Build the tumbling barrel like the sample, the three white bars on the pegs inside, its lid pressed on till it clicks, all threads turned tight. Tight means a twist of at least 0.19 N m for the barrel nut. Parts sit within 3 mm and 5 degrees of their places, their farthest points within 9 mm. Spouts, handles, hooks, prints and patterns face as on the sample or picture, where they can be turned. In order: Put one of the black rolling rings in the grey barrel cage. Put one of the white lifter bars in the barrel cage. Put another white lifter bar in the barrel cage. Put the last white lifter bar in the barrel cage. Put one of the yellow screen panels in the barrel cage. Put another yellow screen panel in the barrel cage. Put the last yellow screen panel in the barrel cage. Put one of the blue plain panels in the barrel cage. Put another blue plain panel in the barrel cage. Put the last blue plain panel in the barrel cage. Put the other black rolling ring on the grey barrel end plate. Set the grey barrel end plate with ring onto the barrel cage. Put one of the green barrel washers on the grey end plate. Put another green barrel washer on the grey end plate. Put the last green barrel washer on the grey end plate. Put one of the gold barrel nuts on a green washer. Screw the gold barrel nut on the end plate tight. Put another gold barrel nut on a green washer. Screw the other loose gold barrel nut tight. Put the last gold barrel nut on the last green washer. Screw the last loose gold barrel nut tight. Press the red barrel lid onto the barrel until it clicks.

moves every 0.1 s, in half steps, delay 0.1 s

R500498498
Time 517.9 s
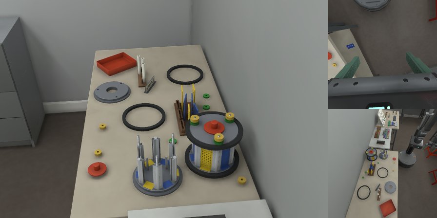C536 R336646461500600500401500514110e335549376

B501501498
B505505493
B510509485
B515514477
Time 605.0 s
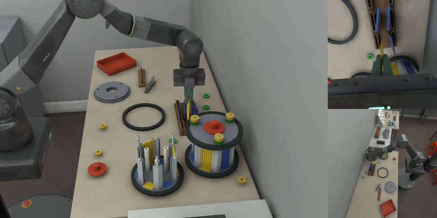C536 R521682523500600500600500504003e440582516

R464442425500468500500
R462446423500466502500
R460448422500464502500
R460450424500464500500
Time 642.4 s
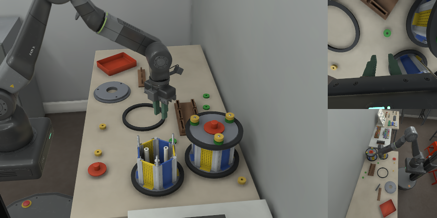C536 R495688508500600499571499430027e426567508

R491552590500490500500
R491558584500490500500
R494566568502492500500
R496570550502494498500
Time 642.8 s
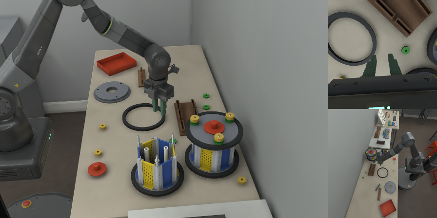C536 R493700528500600499577500436027e430574520

R496562526
R497546508
R498524498
hold
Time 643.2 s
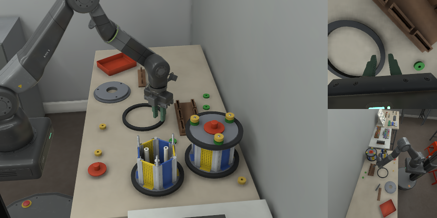C536 R493713535500600500578500438027e436582526

R498498498500500500500
hold
R498500500
R498514498
R498526496500500500473
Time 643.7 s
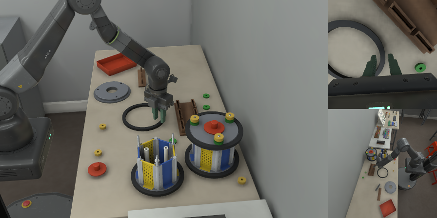C536 R493714535500600500578500438027e436583527

R500522496
R498508498
hold
hold
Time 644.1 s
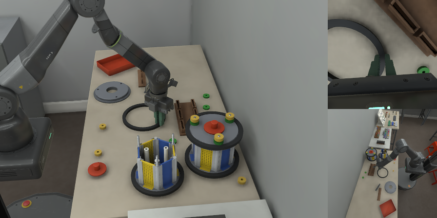C536 R493718535500600500578500438011e438585527

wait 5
R500498496
hold
hold
hold
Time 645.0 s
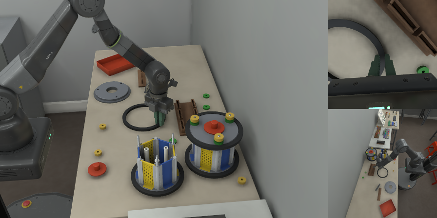C536 R493718534500600500578500438011e438585527

R498476500
R496454504500498500500
R484450521500494500500
R472460542500488502500
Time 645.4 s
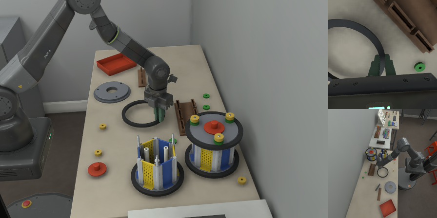C536 R493712535500600500579500439011e436582526

R458472567500482500500
R449480582502478500500
R444484590502478500500
R446488590500478500500
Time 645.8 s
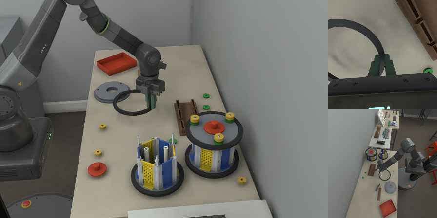C536 R484707551500600500587500450011e428577532

R446494590500476502500
R444496590502476502500
R444496590502478500500
R447498588500478500500
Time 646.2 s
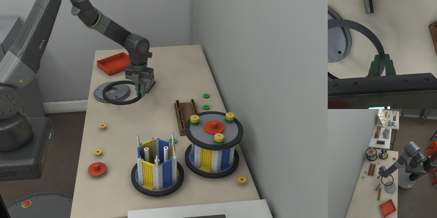C536 R472706571500600500594500466011e419576542

R447502586500478500500
R449504580502478500500
R461506561502484500500
R475508540502490500500
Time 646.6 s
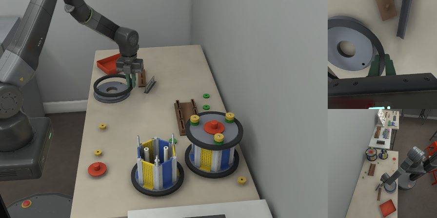C536 R461707589500600500598500482011e412578552

R488506519
R496500504500498500500
hold
R498498498
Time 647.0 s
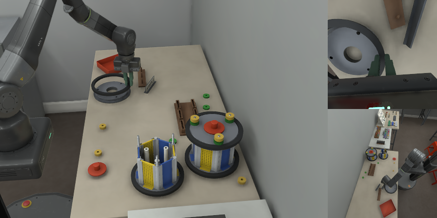C536 R459708593500600500599500486011e410580555

R498502498
R498514498
R498524498
R498524498
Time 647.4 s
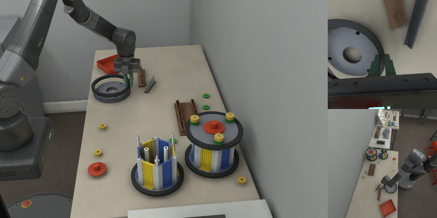C536 R459710593500600499599500486011e410581556

R498518498502500500500
R498514498
R498510500500500498500
R500510500
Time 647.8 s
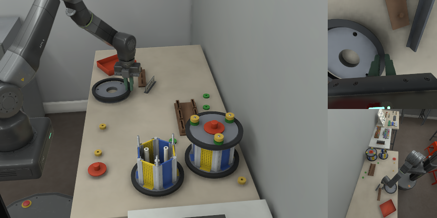C536 R459714593500600500599500486011e412583558

R500508498500500496500
R500506498500500496500
hold
hold
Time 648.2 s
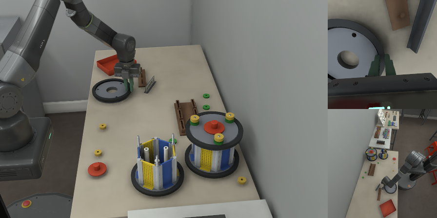C536 R459716593501600500599499486011e412584559

hold
R498500498500500500500
R498498498500500502510
R498496498500500502508
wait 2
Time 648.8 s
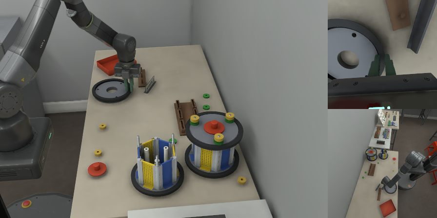C536 R459716593500600500599500486011e412584559

hold
hold
hold
hold
R498478498
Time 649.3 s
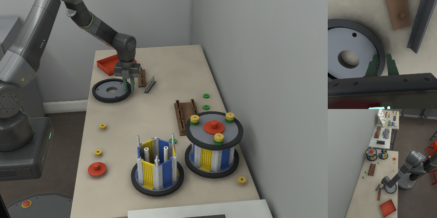C536 R458715593500600500599500486019e412584559

R498458498500500500540
R493450493500500500540
R481456488500500500540
R462474479502500500540
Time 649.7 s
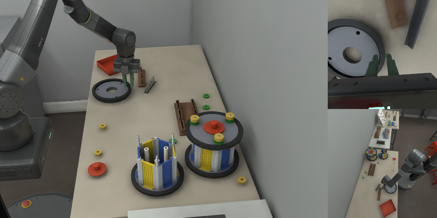C536 R458709593500600500599500486025e410580556

R443498465500500500540
R427514456500500500540
R421522455500500500540
R433526458500500500540
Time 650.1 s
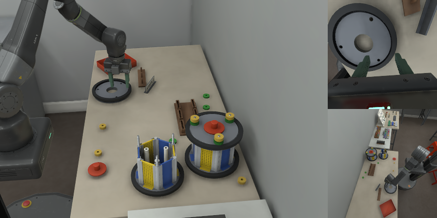C536 R447707586500600500599500486059e404573552

R448526468500500500540
R471526482500500502540
R489526493500500502540
R498524498500500500531
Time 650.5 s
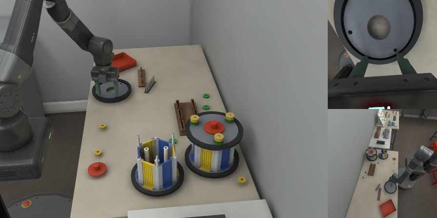C536 R435713580500600500599500486078e400573553

R500522498
R500524500
R500528498
R500530498
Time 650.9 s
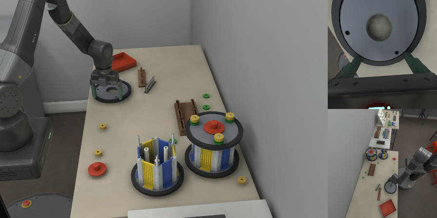C536 R435716580500600501599500486106e402575555

hold
hold
R500506498
R502484500498500502475
R515468511
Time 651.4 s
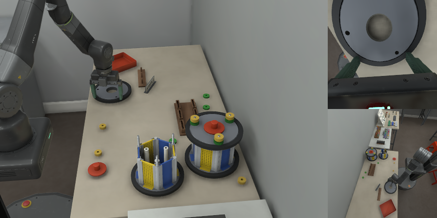C536 R435716580500600500599500486109e401575555

R534464527
R555480545
R568496556
R560506549
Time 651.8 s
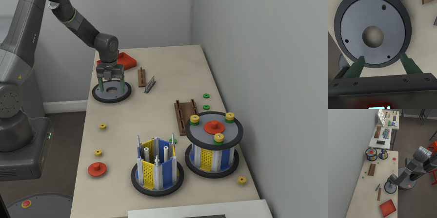C536 R442711586499600500599501486084e403575554

R539508533
R519504516502500498500
hold
hold
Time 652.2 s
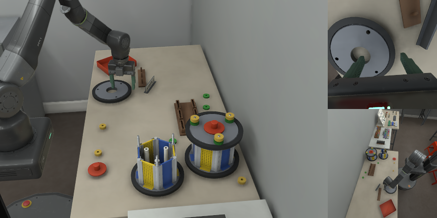C536 R452712594499600500599501486084e408581558

hold
R498516500
R498532500
R498530500
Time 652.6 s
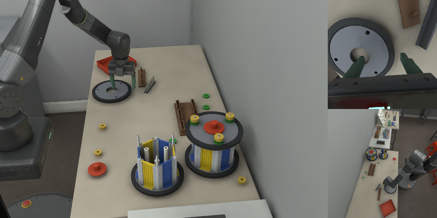C536 R452714594500600500599500486084e408581558

R498520498500500498460
R498510498500500498460
R498504498500500500460
hold
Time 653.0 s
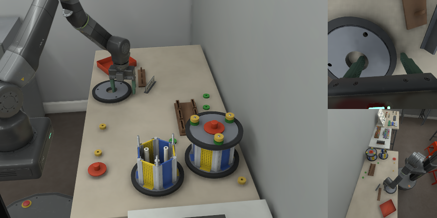C536 R452719594500600500599500486084e409584561

hold
R498498498500500500460
R498498498500500500460
R498498498500502500460
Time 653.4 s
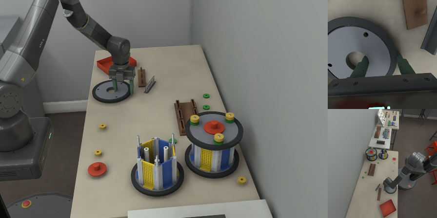C536 R452719594500600500599500486063e410585561

R498498500500502500460
R500498500500500500500
hold
hold
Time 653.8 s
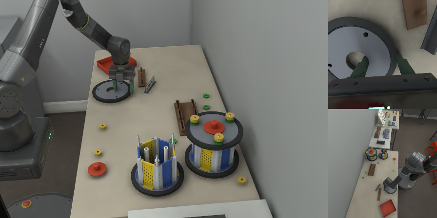C536 R452719594500600500599500485063e410585561

R498498498
hold
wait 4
R498474496
R501452490
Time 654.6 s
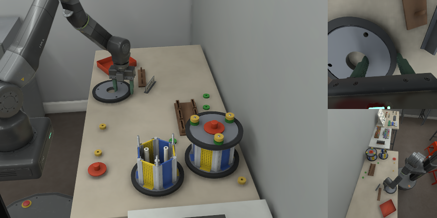C536 R452719594500600500599500485063e410585561

R505442466500502500500
R513446439500506500500
R519450417502508502500
R520454405500508502500
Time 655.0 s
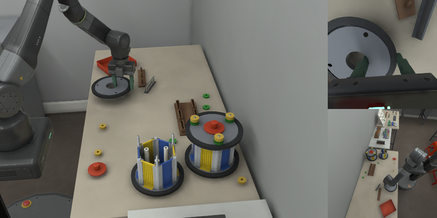C536 R454709587501600500599499483063e408577553

R522458400500508500500
R523460398500508500500
R523460398500508502500
R521462397500510502500
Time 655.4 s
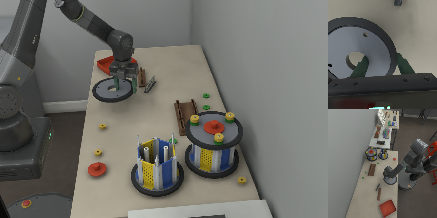C536 R459700566501600500597499478063e409568539

R523464398500510500500
R523464396500508500500
R523464396500508502500
R523464396500510502500
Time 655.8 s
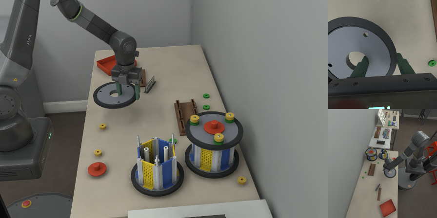C536 R464692543501600500596499471063e409561525

R523466396498510500500
R523466396498510500500
R523466398500508502500
R523466398500508502500
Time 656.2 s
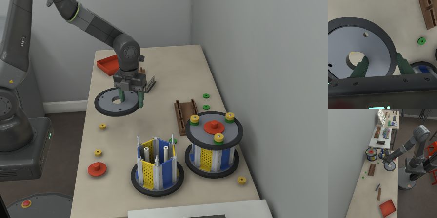C536 R469686521501600500594499465063e408558512

R523468396500510500500
R523468396500510500500
R525468396500508500500
R525470396500508502500
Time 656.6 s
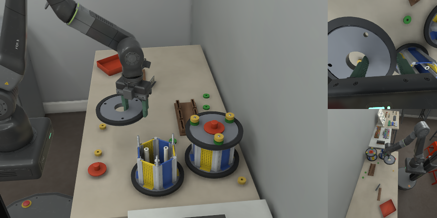C536 R474679498501600500591500459063e407556501

R525472398500510502500
R522476403498510500500
R516482423498506500500
R510490447500504500500
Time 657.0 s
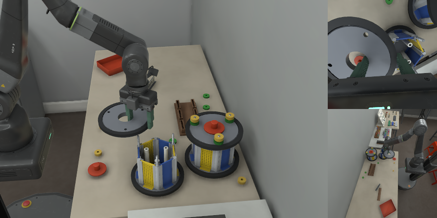C536 R480674476500600500588500453063e409556492

R506496474
hold
R500496502500500502500
hold
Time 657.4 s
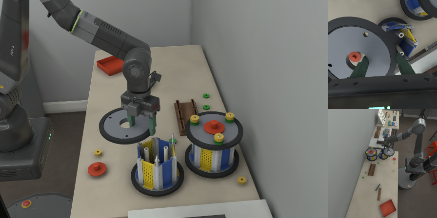C536 R481673469501600500587499451063e411557489

hold
hold
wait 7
R515498491
R536502479
